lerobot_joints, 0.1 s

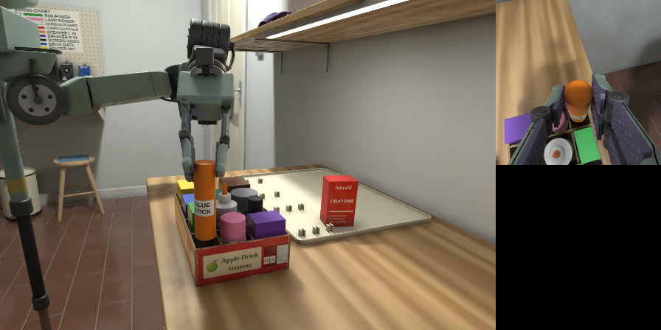R joints -23 95 76 114 72 56 9, 552 -416 971, -14 -70 -71, -98 19 1, 28. Torso joints 614. Base. Camera 495 -831 1082, 26 93 -26, 96 -27 2
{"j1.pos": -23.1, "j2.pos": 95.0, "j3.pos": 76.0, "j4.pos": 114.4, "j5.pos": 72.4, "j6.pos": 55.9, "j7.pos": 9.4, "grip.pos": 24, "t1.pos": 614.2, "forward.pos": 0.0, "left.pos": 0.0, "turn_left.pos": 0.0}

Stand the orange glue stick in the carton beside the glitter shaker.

{"j1.pos": -23.1, "j2.pos": 94.6, "j3.pos": 76.5, "j4.pos": 114.6, "j5.pos": 72.9, "j6.pos": 55.6, "j7.pos": 9.5, "grip.pos": 16, "t1.pos": 614.2, "forward.pos": -0.1, "left.pos": 0.0, "turn_left.pos": 0.0}
